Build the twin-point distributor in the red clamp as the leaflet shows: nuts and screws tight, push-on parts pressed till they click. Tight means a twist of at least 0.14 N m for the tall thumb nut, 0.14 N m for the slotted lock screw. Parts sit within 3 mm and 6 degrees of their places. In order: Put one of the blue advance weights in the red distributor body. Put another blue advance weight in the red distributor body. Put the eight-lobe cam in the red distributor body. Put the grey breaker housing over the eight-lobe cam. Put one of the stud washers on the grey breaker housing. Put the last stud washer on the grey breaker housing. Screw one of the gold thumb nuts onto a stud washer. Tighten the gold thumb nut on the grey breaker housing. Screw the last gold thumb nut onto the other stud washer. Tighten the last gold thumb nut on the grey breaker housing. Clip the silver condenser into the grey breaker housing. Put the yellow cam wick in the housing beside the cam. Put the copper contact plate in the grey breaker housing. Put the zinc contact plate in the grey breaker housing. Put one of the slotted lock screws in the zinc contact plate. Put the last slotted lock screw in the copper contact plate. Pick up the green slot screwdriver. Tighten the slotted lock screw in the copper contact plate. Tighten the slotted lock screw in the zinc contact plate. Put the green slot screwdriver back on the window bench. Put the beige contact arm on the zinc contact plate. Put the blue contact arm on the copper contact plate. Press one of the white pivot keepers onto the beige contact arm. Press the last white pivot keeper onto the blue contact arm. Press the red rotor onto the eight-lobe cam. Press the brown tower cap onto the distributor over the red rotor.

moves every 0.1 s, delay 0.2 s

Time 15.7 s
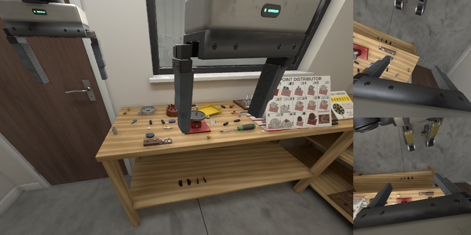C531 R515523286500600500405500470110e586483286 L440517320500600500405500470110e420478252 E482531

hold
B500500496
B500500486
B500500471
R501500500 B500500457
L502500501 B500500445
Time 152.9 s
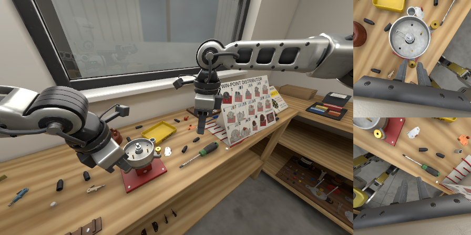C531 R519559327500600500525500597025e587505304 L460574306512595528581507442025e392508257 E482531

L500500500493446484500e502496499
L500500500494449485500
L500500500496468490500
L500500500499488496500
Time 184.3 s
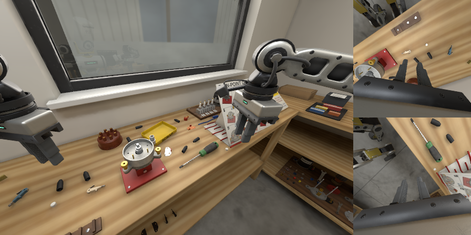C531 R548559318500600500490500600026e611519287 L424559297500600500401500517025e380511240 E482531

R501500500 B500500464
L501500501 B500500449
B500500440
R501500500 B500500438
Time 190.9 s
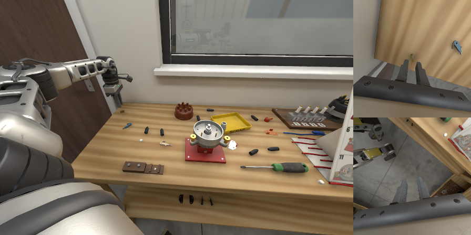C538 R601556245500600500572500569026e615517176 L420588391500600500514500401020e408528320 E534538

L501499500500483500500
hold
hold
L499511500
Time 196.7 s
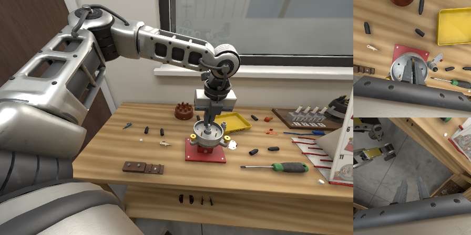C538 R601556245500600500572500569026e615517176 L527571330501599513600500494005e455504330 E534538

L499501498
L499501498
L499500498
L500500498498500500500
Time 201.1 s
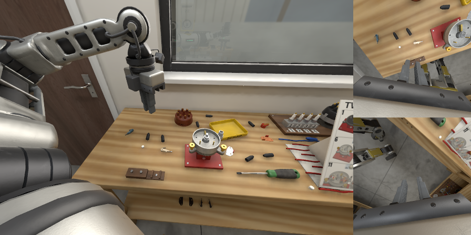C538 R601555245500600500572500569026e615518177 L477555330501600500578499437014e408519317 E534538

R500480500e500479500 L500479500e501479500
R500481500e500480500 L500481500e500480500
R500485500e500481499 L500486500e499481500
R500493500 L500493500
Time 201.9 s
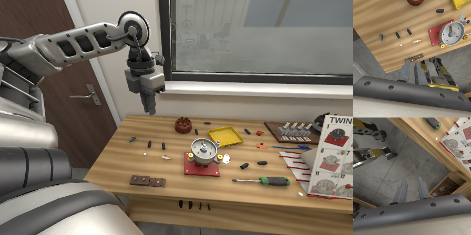C538 R601556245500600500572500569026e615517176 L477556330501600500578499437014e407518317 E534538

hold
B500500507
B500500519
L499500500 B500500534
R499500501 B500500547
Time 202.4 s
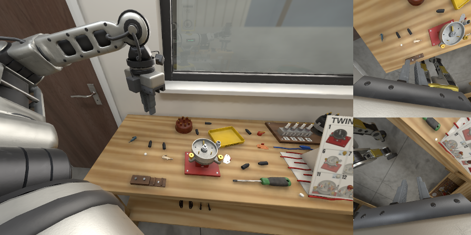C538 R601556246500600500572500569026e615517176 L477556330501600500578500437014e408518318 E534538

B500500558
L499500500 B500500566
B500500572
R500499501 L499500500 B500500575
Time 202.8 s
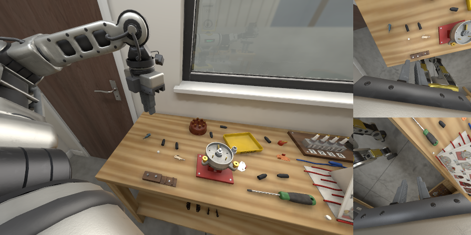C538 R601556246500600500572500569026e614516174 L477556330501600500578499437014e410518319 E534538

B500500574
B500500570
B500500563
R500500499 B500500553
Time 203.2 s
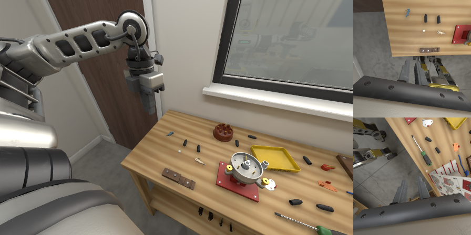C538 R601556246500600500572500569026e614516174 L477556329501600500578499437014e410518319 E534538

B500500541
L501500500 B500500528
R500500499 B500500513
L502500500
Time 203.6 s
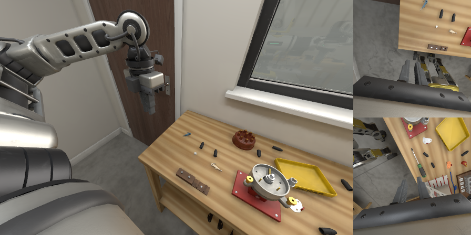C538 R601556246500600500572500569026e615516175 L477556329501600500578499437014e408518318 E534538

R501500499
hold
R500500500
hold
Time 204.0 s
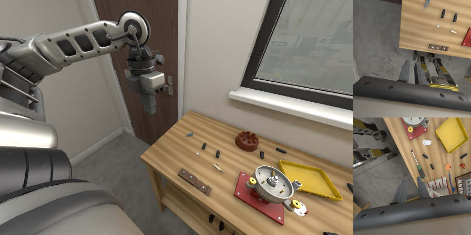C538 R601556246500600500572500569026e615516177 L477556330501600500578499437014e407518317 E534538

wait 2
E488500
E463500
E430500
E397500
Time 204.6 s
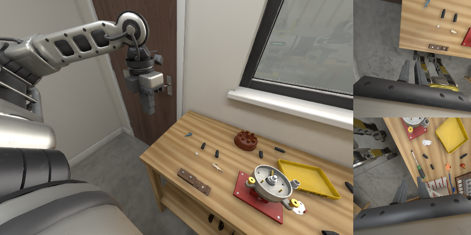C538 R601556248500600500570500571026e616517179 L475556329501600500579499439014e406518315 E533538

E372500
E358500
E358500
E372500
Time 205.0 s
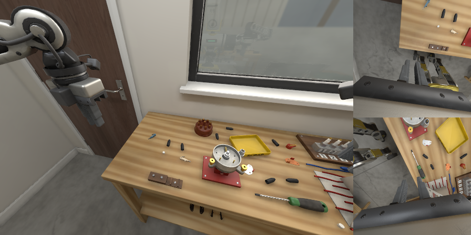C538 R583556289500600500535500594026e626517233 L435556310501600500597499477014e378518269 E508538

E398500
E434500
hold
hold
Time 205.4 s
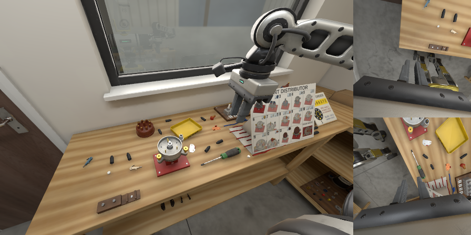C538 R541556323500600500483500598026e606516296 L402556267500600500596499529014e373518202 E478538

hold
hold
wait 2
R501507507500505500539
R502514515500511500500
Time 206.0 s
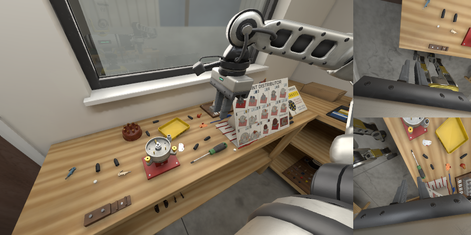C538 R533556326500600500475500597026e600516304 L399556259500600500593499537014e376518192 E473538

R503521521500515500500
R504524524500518500500
R504525525500519500500
R504525525500519500500
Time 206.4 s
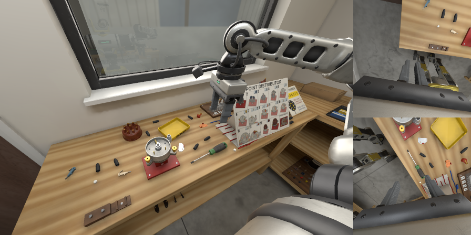C538 R534561331500600500488500599065e600518305 L399556259500600500593499537014e376518192 E473538

R503525525501519500500
R503525525501519500500
R504524526501519500500
R504524526500519500500
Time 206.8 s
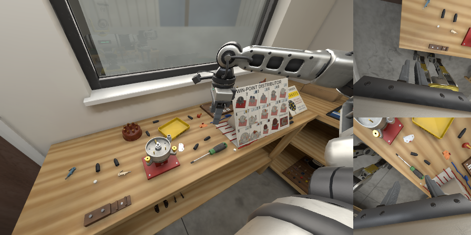C538 R536572342500600500516500599065e599520307 L399556259500600500593499537014e376518192 E473538

R504525525500519500500e491500508
R503525525501518500500e489499509
R503524526501518500500
R503525525500519500500
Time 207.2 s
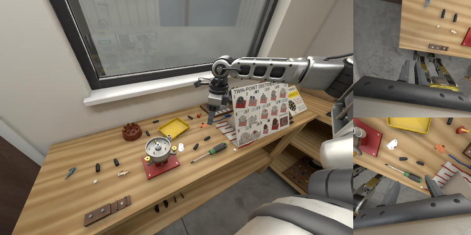C538 R537583353500600499543500590065e595521310 L399556259500600500593499537014e376518192 E473538

R504525525500519500500
R504525525501519500500
R504525525501519500500
R503525525501519500500
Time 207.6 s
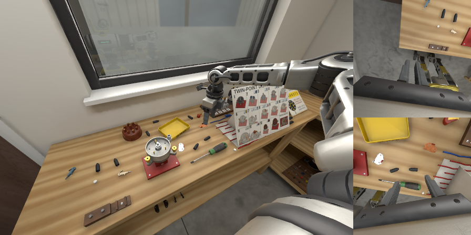C538 R539593363501600499566500575065e590522315 L399556259500600500593499537014e376518192 E473538

R503524526501518500500
R503524526500518500500
R504524525500519500500
R503524524501518500500
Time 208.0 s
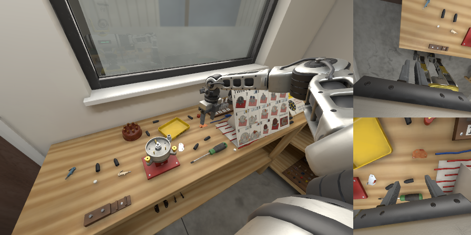C538 R541604374501600500584500554065e582526320 L399556259500600501593499537014e376518192 E473538

R503520520501515500500
R502515515501511500500
R501508509500507500500
hold
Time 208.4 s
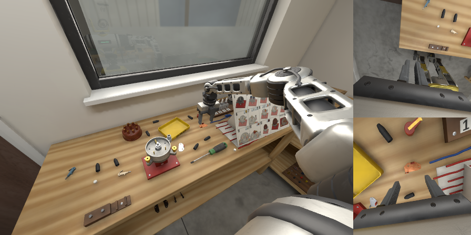C538 R542614384501600500595500530065e573533325 L399556259500600500593499537014e376518192 E473538

hold
hold
hold
R501511500501498500500
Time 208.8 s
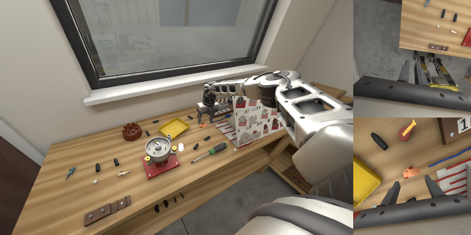C538 R542616386500600500597500524065e570535326 L399556259500600500593499537014e376518192 E473538

R501521500501497500500
R501525500
R500521500
R500512500
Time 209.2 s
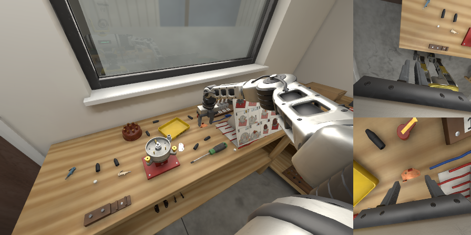C538 R543621386501600500596499527065e569537326 L399556259500600500593499537014e376518192 E473538

hold
hold
R500502501500500500460
R500502501500500500460
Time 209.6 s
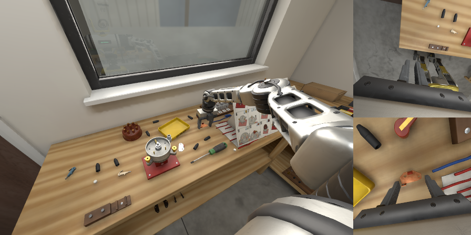C538 R543626387500600500596500527065e568540326 L399556259500600501593499537014e376518193 E473538

R500501500500500500460
R500501500500500500490
R500501500500500500490
R500501500500500500490
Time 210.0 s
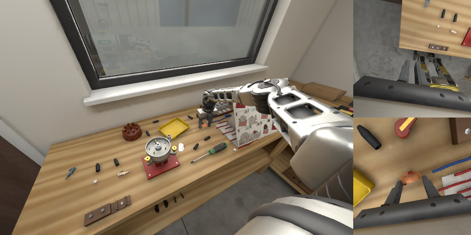C538 R543625387500600500596500527052e567540326 L399556259500600500593499537014e376518192 E473538

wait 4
R496489496500503500500
R491478491500506500500
R484473483500512500500e513474498
R478476476500516500500
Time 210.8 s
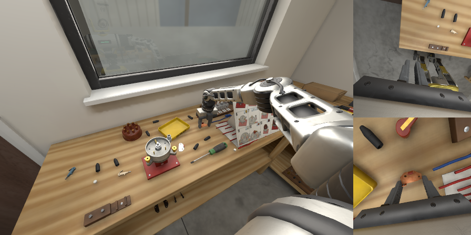C538 R541623385500600500597500524052e568539326 L399556259500600500593499537014e376518192 E473538

R475477474500519500500
R474478474499519500500
R474478474499519500500
R474478474499519500500
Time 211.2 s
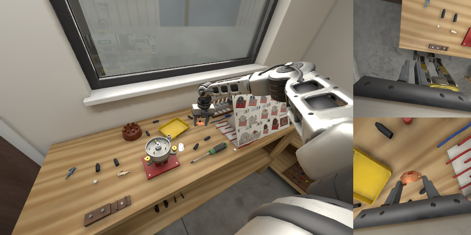C538 R532612376500600501600500501052e573529324 L399556259500600500593499537014e376518192 E473538

R475479475500519500500e501492499
R476480476500519500500e503495498
R477481477500519500500e500494499
R476480477500519501500e495488500
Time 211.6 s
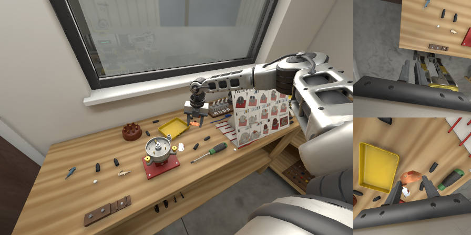C538 R521603365500600501596500474052e574523323 L399556259500600500593499537014e376518193 E473538

R473477473499519500500
R471475471499519500500
R471477471500519500500
R473481472500519500500
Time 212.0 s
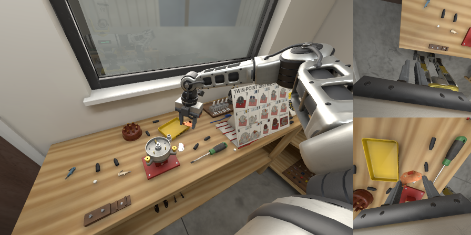C538 R510594354500600500586500448052e573519323 L399556259500600500593499537014e376518192 E473538

R474486473499519500500
R473492473499519501500
R472500472500519500500
R472505473500519500500
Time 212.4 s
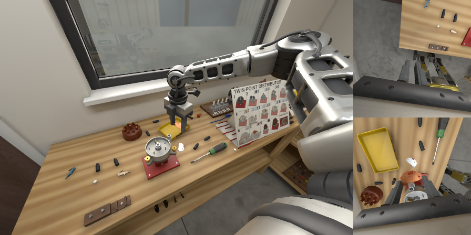C538 R499587343500600500568500427052e567514324 L399556259500600500593499537014e376518192 E473538

R475509475500518500500
R480511479500517501500e479497502
R485513484500511501500
R488512489500506500500
